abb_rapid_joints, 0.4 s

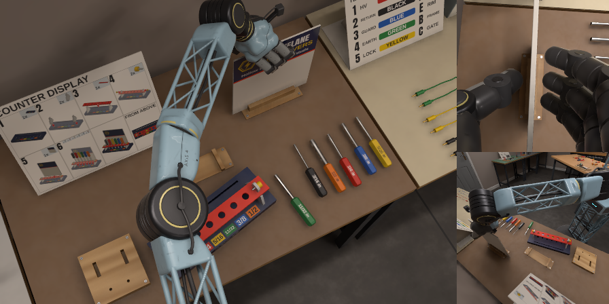R joints -41 77 -72 43 -139 -65 -37, 1023 226 1067, 39 -41 -82, -72 -70 1, 22, tips 0 -24 176, 30 21 178, 0 21 178, -30 21 178. Torso joints 558. Base. Camera 207 113 2275, 38 11 -92, 30 -95 1
MoveAbsJ [-41.3,76.9,-71.9,43.0,-139.4,-65.4,-36.7], vmax, fine, tool0;
g_MoveTo 21.8;
Set_thumb [0.0,-23.7,175.8];
Set_index [30.3,21.3,178.1];
Set_middle [0.0,21.4,178.1];
Set_ring [-30.3,21.4,178.2];
Set_torso [558.4];
Set_base [0.0,0.0,0.0];

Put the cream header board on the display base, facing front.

MoveAbsJ [-41.3,76.8,-71.9,43.1,-139.3,-65.3,-36.8], vmax, fine, tool0;
g_MoveTo 14.0;
Set_thumb [0.0,-18.8,175.9];
Set_index [30.3,16.3,178.1];
Set_middle [0.0,16.3,178.1];
Set_ring [-30.3,16.4,178.2];
Set_base [0.1,0.0,0.0];
